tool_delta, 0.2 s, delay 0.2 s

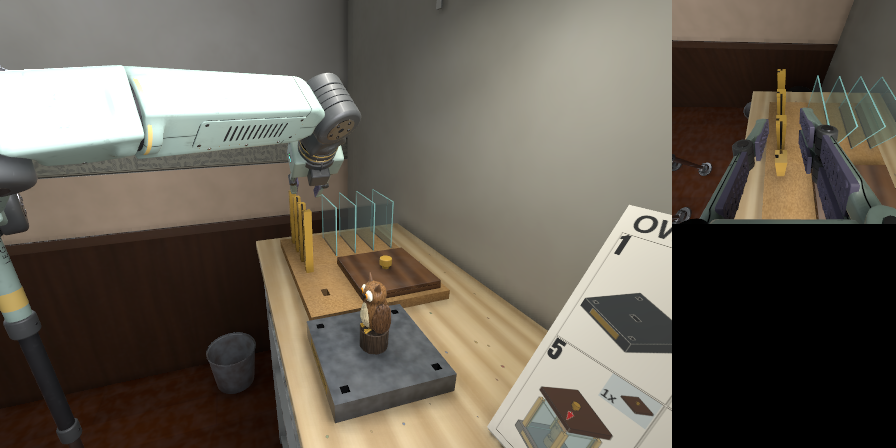R -63 166 666, -22 61 76, 96 -2 29, 34. Base. Camera 378, 0 35 94, 100 1 0

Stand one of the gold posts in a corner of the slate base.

R495497498503496501500
